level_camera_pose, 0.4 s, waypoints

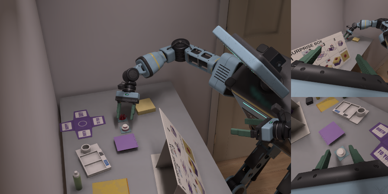R -132 1120 1422, -15 70 -70, -98 1 21, 58. L 320 858 1019, -80 29 53, 60 26 76, 110. Base. Camera 1993, -2 58 82, 100 3 0
R467780606485570430402501521058 L580715505420529553560526576110 B500500500

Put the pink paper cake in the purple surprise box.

R466793602485570430402501521058
